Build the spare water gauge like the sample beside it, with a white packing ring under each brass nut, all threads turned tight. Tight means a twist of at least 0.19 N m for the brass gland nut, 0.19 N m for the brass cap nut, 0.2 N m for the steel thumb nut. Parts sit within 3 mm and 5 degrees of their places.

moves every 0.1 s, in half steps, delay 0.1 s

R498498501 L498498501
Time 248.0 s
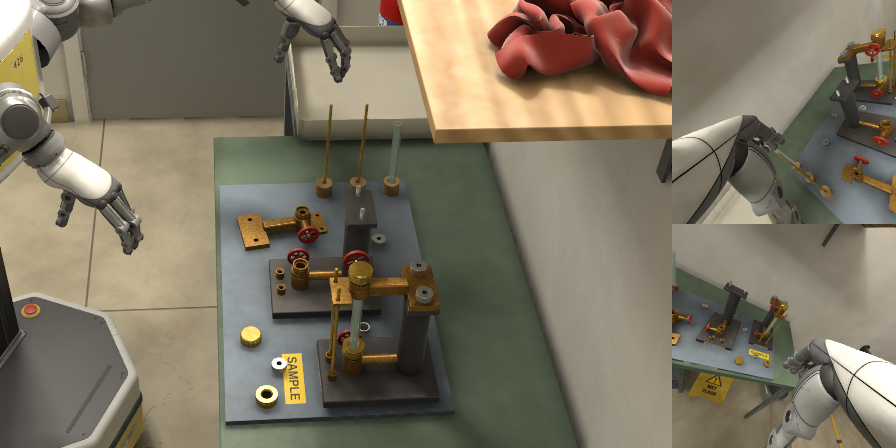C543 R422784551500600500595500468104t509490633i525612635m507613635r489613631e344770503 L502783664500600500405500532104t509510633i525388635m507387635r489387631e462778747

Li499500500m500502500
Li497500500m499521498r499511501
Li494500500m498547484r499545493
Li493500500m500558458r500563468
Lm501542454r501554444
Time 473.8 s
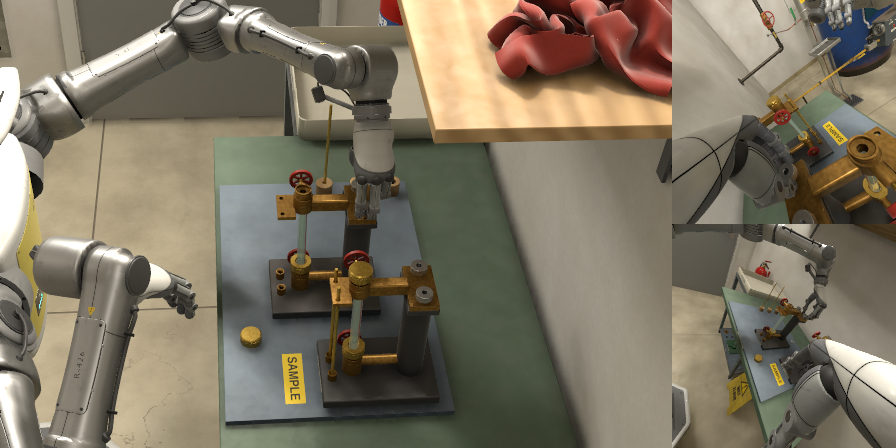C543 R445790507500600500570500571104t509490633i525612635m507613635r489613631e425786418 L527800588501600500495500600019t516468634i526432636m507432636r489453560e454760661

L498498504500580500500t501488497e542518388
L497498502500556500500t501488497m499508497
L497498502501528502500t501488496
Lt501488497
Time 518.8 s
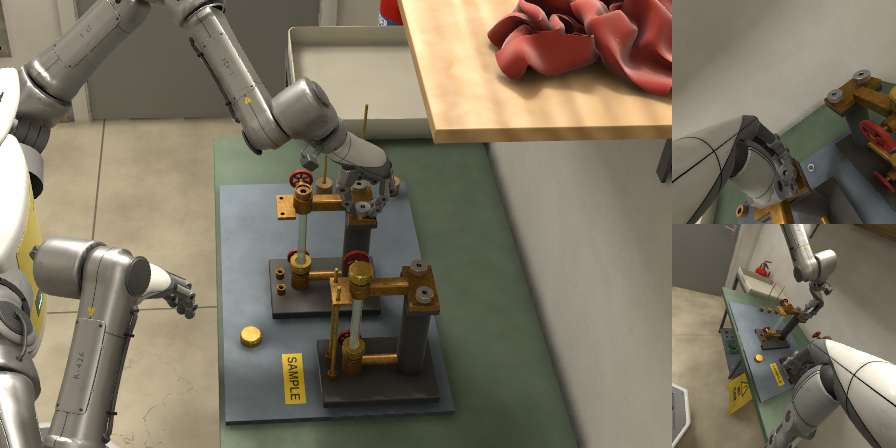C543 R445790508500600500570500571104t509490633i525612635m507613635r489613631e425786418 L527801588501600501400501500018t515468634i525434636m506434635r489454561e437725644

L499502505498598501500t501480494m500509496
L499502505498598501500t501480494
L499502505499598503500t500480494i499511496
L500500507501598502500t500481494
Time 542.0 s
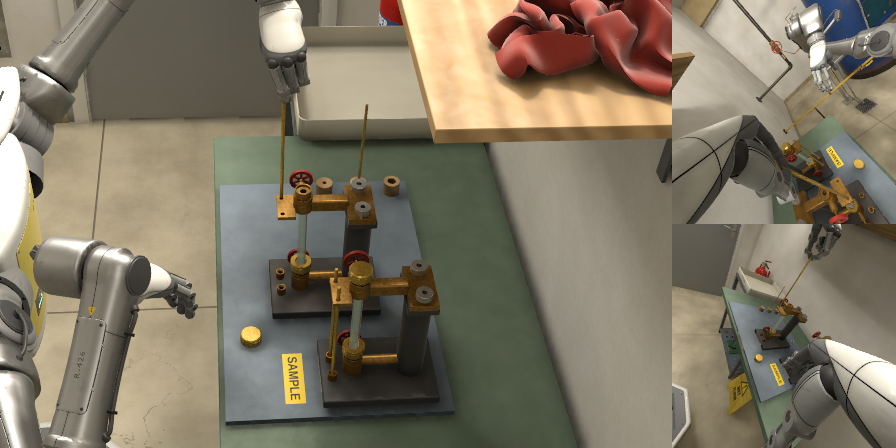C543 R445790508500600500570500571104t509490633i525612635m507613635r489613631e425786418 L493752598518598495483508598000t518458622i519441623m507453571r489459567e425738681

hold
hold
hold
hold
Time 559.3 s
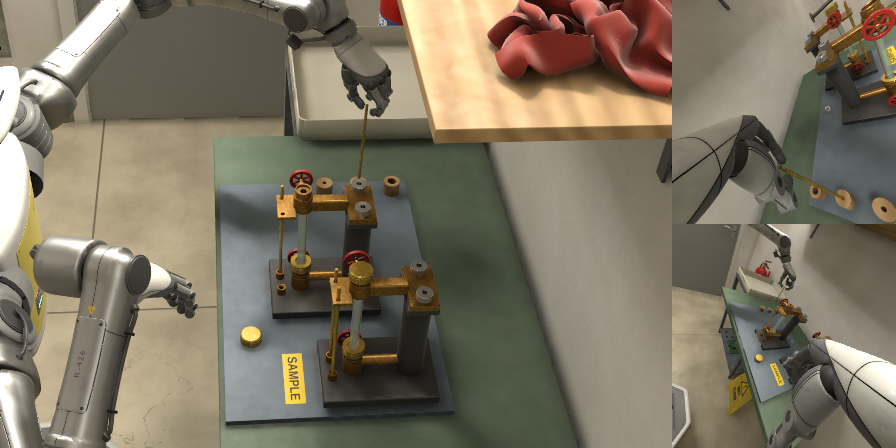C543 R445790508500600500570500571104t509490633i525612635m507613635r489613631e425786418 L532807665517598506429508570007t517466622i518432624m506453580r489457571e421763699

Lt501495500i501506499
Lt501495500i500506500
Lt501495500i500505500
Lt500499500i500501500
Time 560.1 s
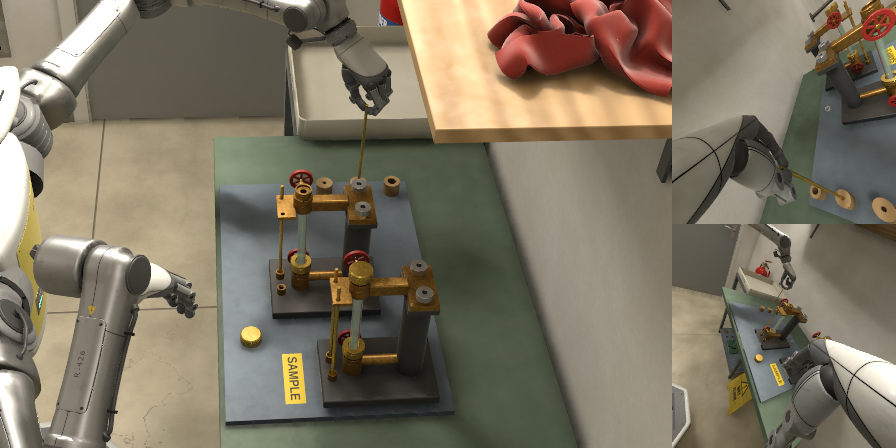C543 R445790508500600500570500571104t509490633i525612635m507613635r489613631e425786418 L532807665517598506429508570000t518459622i520440623m507453579r489456570e422763699

Lt500494498m500500497r500500497
Lt500494499m500500497r500500497
Lt500494499m500500497r500499497
hold
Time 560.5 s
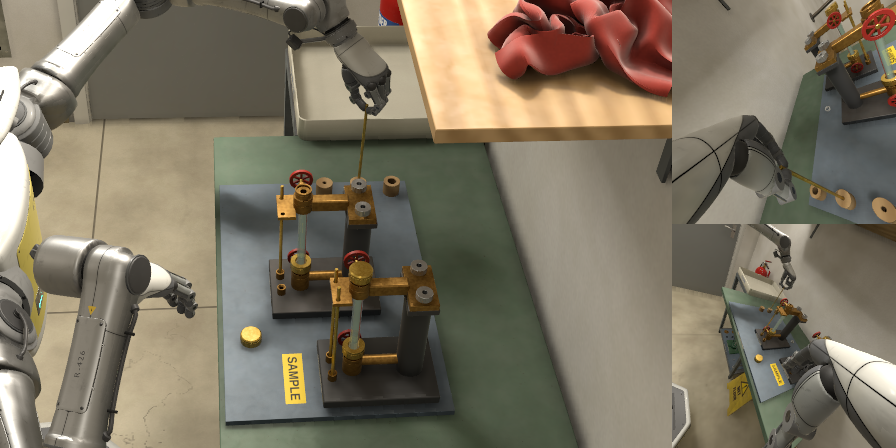C543 R445790508500600500570500571104t509490633i525612635m507613635r489613631e425786418 L532807665517598506429508570000t518458622i519440623m507453574r489457565e421763699

Lt501495498i501506497m500500498r500501500
hold
hold
Lr500501501
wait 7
L498496501
L498494501
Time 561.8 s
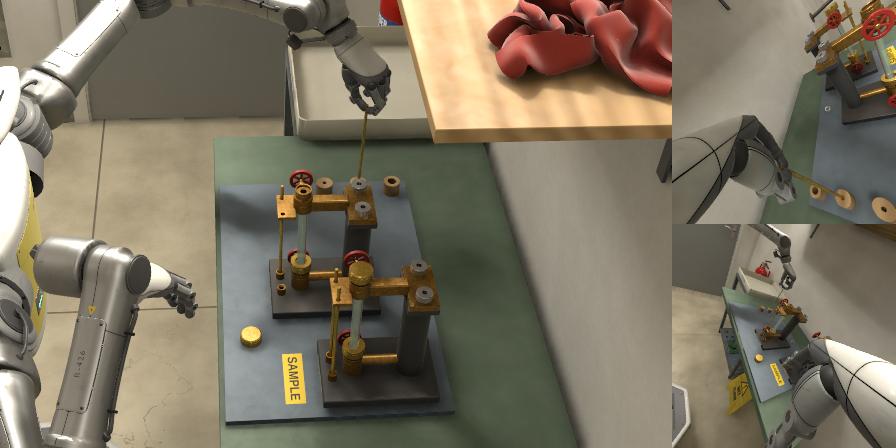C543 R445790508500600500570500571104t509490633i525612635m507613635r489613631e425786418 L532807665517598506429508570000t518458622i519440623m507453571r489458566e422763699

L497492499
L497490499
L496486498
L495478496
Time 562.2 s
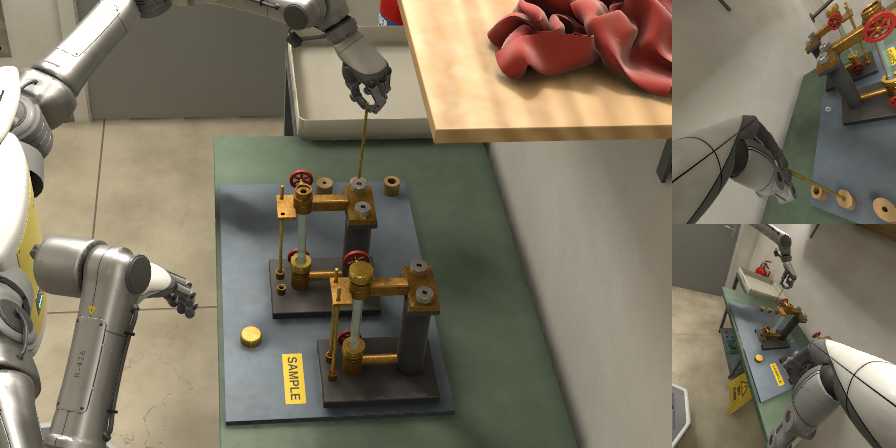C543 R445790508500600500570500571104t509490633i525612635m507613635r489613631e425786418 L532806665517598506429508570000t518458622i519440623m507453571r489458566e422763699

L496472493
L497464490
L496458484
L495452475
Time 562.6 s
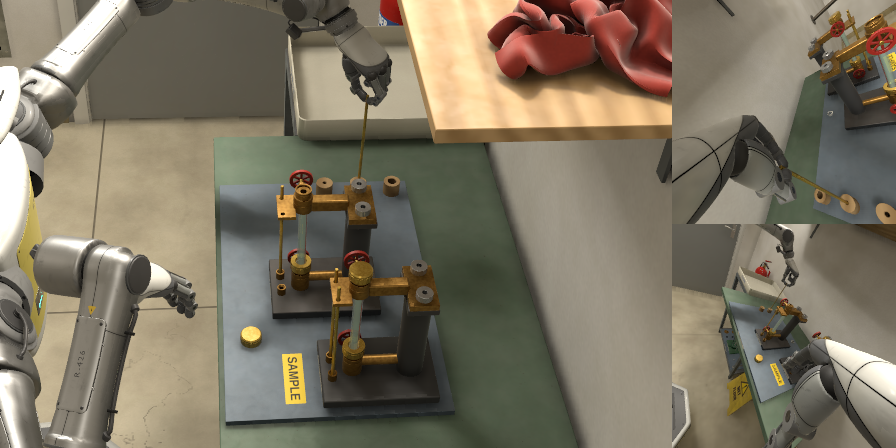C543 R445790508500600500570500571104t509490633i525612635m507613635r489613631e425786418 L532800663517598506429508570000t518458622i519440623m507453571r489458566e422761698

L494446466e510476481
L493442460e509472479
L492440454e510472478
L489440449e512472477
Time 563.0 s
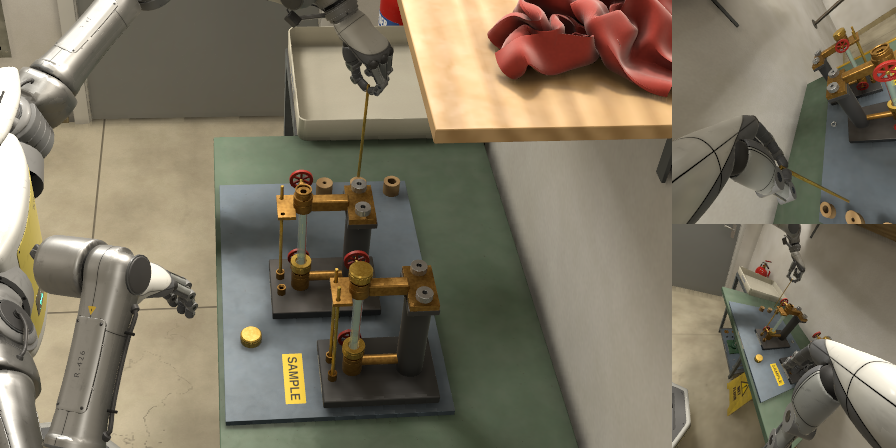C543 R445790508500600500570500571104t509490633i525612635m507613635r489613631e425786418 L531788656517598506429508570000t518458622i519440623m507453571r489458566e423756695

L488442442e511474475
L485444442e511474475
L484442440e510472473
L481442439e510470473
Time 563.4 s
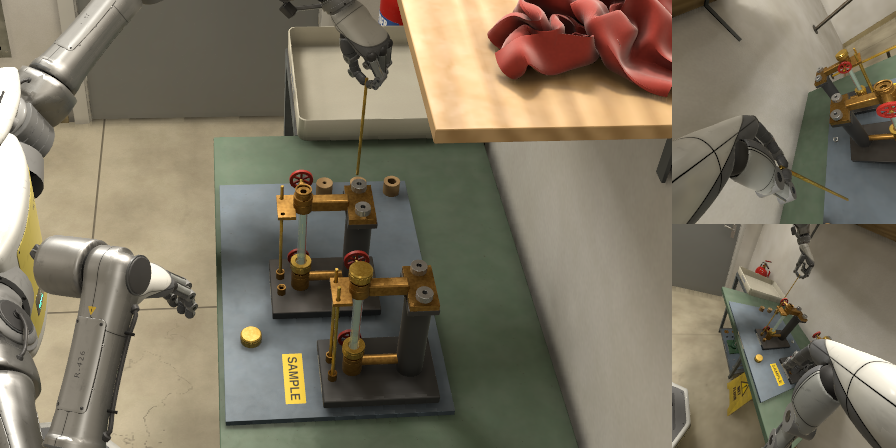C543 R445790508500600500570500571104t509490633i525612635m507613635r489613631e425786418 L528774641517598506429508570000t518458622i519440623m507453571r489458566e425748689

L480444440e507472473
L477444440e507472473
L473446441e506472474
L469446442e503470473
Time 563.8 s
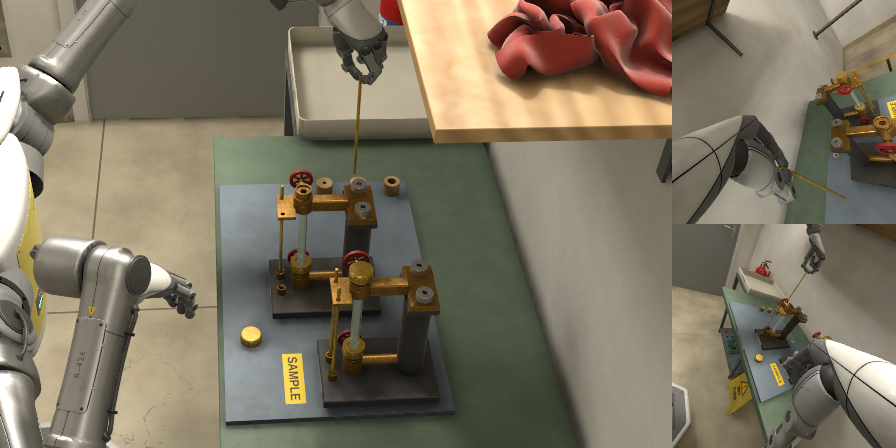C543 R445790508500600500570500571104t509490633i525612635m507613635r489613631e425786418 L525764630517598506429508570000t518458622i519440623m507453571r489458566e425743685

L467448443e500472472
L464448445e498472473
L461448444e498470473
L459450445e497470474
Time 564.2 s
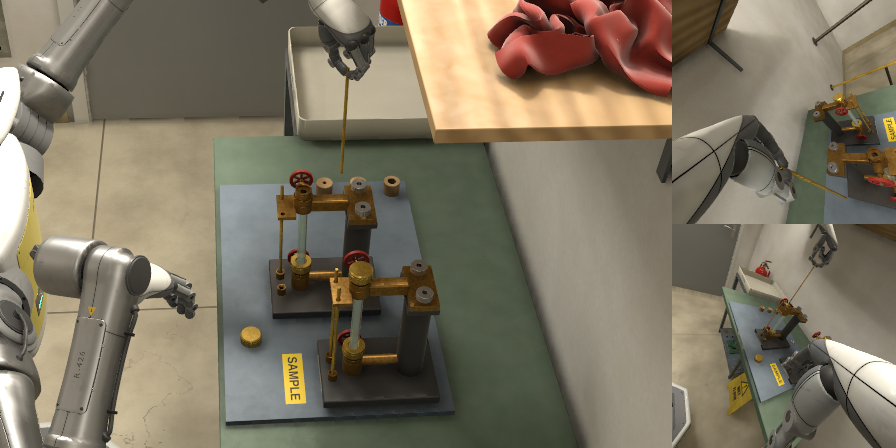C543 R445790508500600500570500571104t509490633i525612635m507613635r489613631e425786418 L518753617517598506429508570000t518458622i519440623m507453571r489458566e425736679

L457454446e495472475
L453458446e493474476
L454462448e493476476
L455470450e493478479
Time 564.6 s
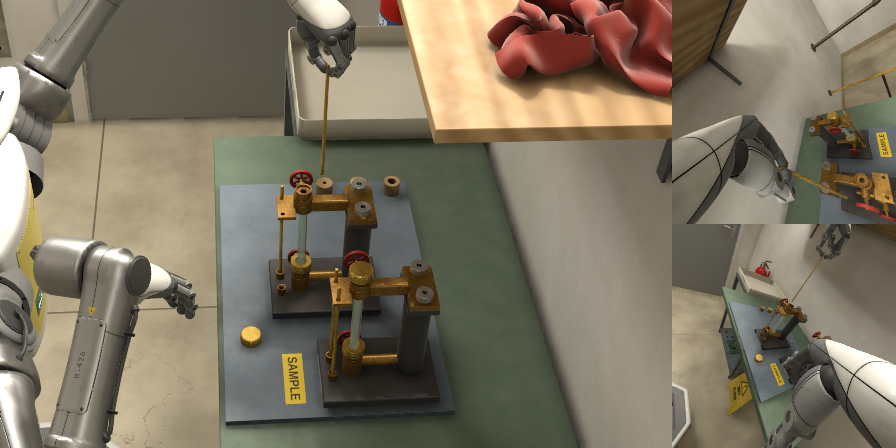C543 R445790508500600500570500571104t509490633i525612635m507613635r489613631e425786418 L509743604517598506429508570000t518458622i519440623m507453571r489458566e423730674

L454482452
L457494458
L463506464
L470516471498502501500
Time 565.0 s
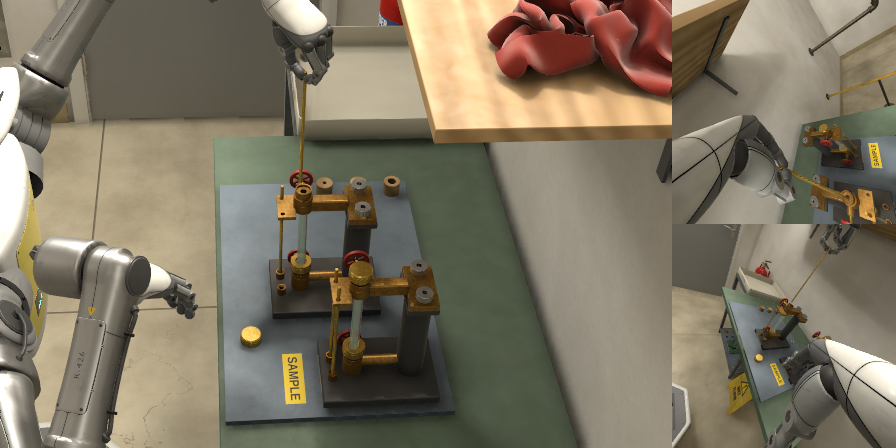C543 R445790507500600500570500571104t509490633i525612635m507613635r489613631e425786418 L500740593517598506429508570000t518458622i519440623m507453571r489458566e421725671

L474522475
L481524483
L484524488
L489522493500500500500
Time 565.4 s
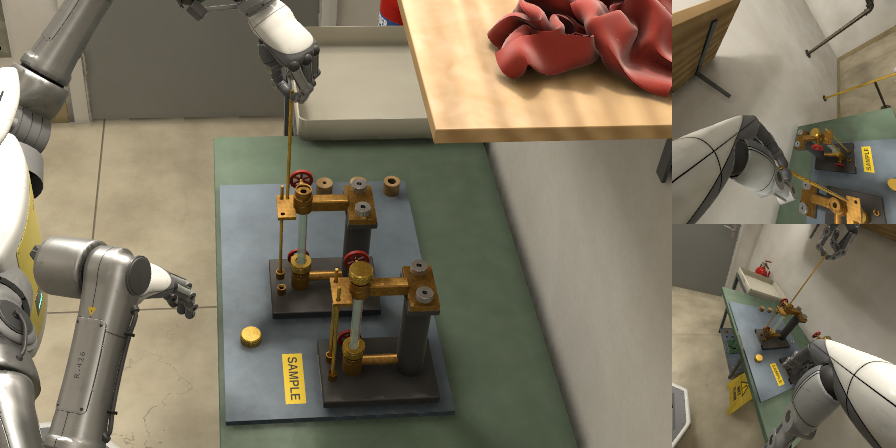C543 R445790508500600500570500571104t509490633i525612635m507613635r489613631e425786418 L496746588517598506430508571000t518458622i519440623m507453571r489458566e420725671

L492518498e498498501
L496510500
L496504500
L497502502
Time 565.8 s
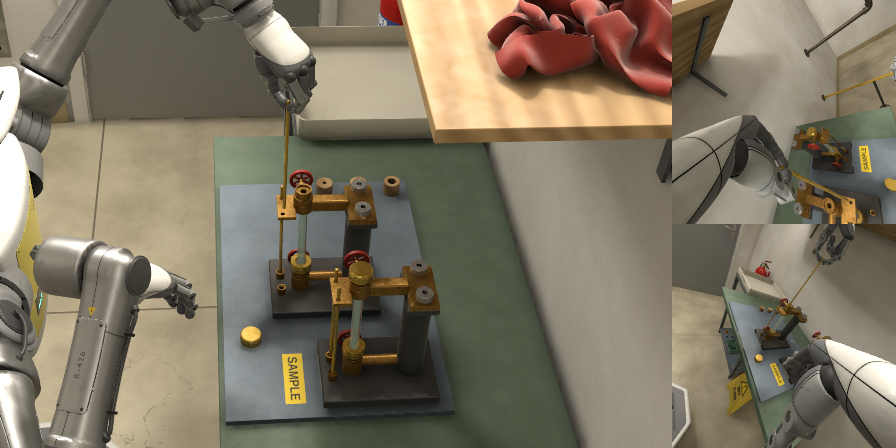C543 R445790508500600500570500571104t509490633i525612635m507613635r489613631e425786418 L495749587517598506430508571000t518458622i519440623m507453571r489458566e419725672

hold
L498500504
hold
hold
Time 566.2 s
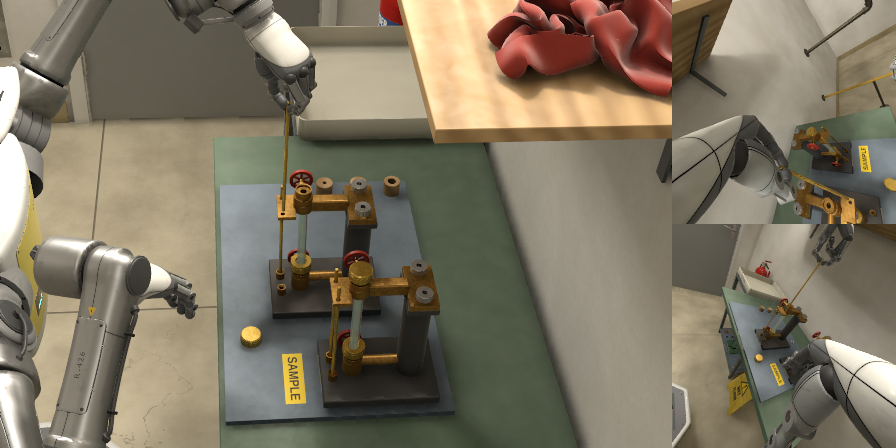C543 R445790508500600500570500571104t509490633i525612635m507613635r489613631e425786418 L495750587517598506430508571000t518458622i519440623m507453571r489458566e420725672

hold
hold
hold
L496498505
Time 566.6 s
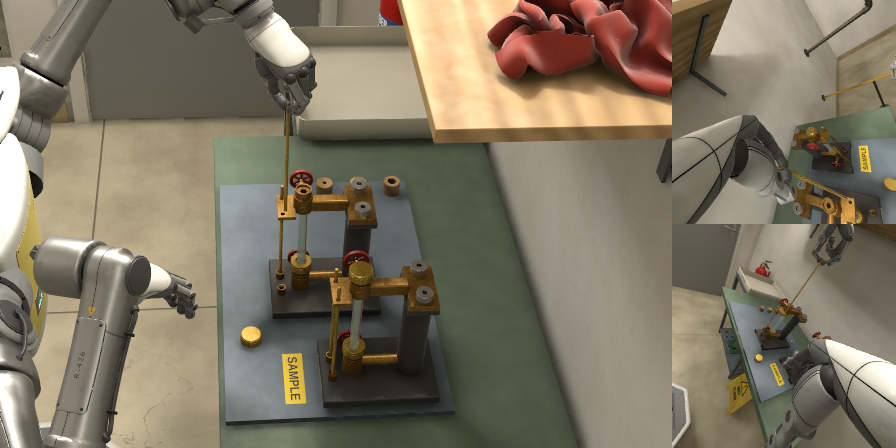C543 R445790507500600500570500571104t509490633i525612635m507613635r489613631e425786418 L495750587517598506430508571000t518458622i519440623m507453571r489458566e420725672

hold
hold
hold
L497500502
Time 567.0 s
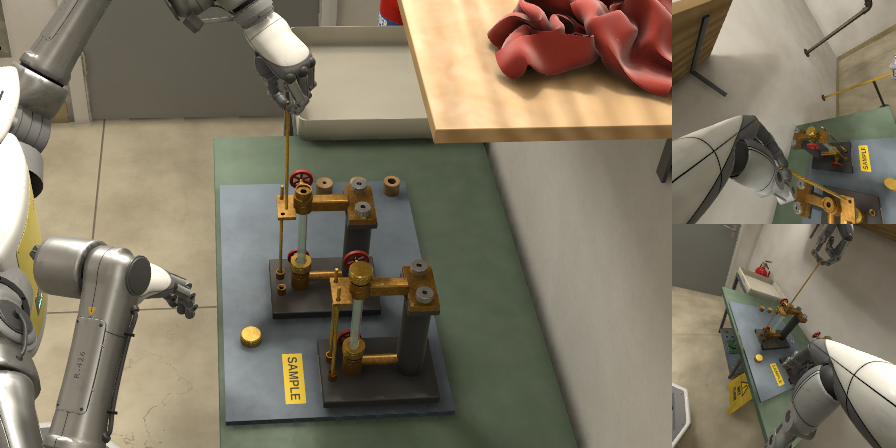C543 R445790508500600500570500571104t509490633i525612635m507613635r489613631e425786418 L495750587517598506430508571000t518458622i519440623m507453571r489458566e419725672

L496504505
L496506505
L496506505
L498506504
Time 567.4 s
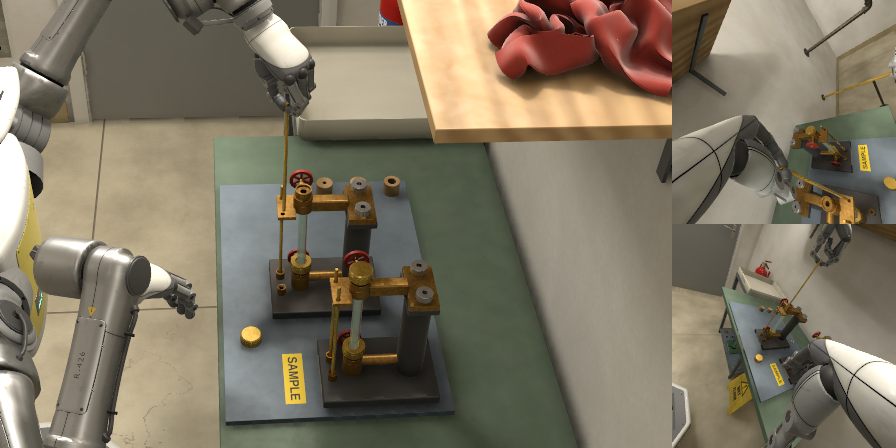C543 R445790508500600500570500571104t509490633i525612635m507613635r489613631e425786418 L494751588517598506430508571000t518458622i519440623m507453571r489458566e419726673

L498504504
hold
hold
hold
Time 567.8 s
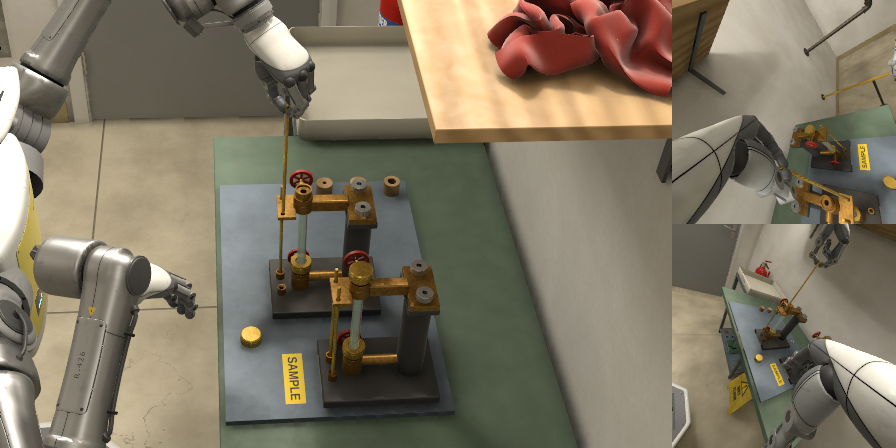C543 R445790508500600500570500571104t509490633i525612635m507613635r489613631e425786418 L494752588517598506430508571000t518458622i519440623m507453571r489458566e419726674

L497498502
hold
hold
hold
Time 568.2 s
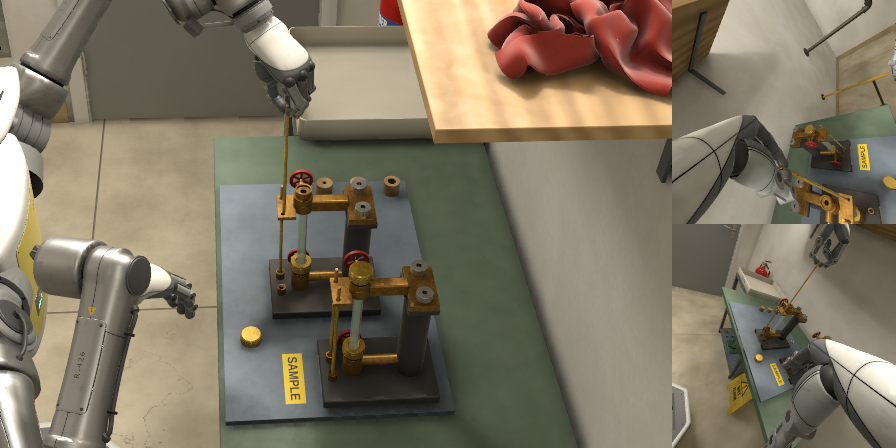C543 R445790508500600500570500571104t509490633i525612635m507613635r489613631e425786418 L494752588517598506430508571000t518458622i519440623m507453571r489458566e419726674

hold
hold
hold
hold
